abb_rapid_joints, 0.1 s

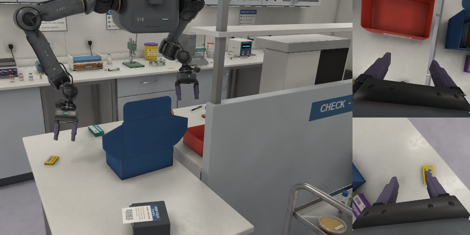R joints 36 79 -122 108 31 -42 -78, 233 -494 110, 48 -27 -83, -43 -90 4, 64. L joints -40 -5 -34 135 69 -59 129, 236 129 225, 37 -6 -93, 0 -100 7, 94. Torso joints 728. Base. Camera 1613 -672 725, -82 44 -36, 46 89 3
T_ROB_R: MoveAbsJ [36.2,78.7,-122.3,107.6,31.4,-42.5,-78.1], vmax, fine, tool0;
T_ROB_R: g_MoveTo 64.3;
T_ROB_L: MoveAbsJ [-40.1,-5.0,-34.0,135.2,68.7,-59.5,129.1], vmax, fine, tool0;
T_ROB_L: g_MoveTo 94.0;
Set_torso [728.4];
Set_base [0.0,0.0,0.0];

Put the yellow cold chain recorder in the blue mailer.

T_ROB_R: MoveAbsJ [33.9,80.5,-122.8,103.9,30.4,-36.7,-72.4], vmax, fine, tool0;
T_ROB_L: MoveAbsJ [-40.1,-5.1,-34.0,135.2,68.7,-59.4,129.0], vmax, fine, tool0;
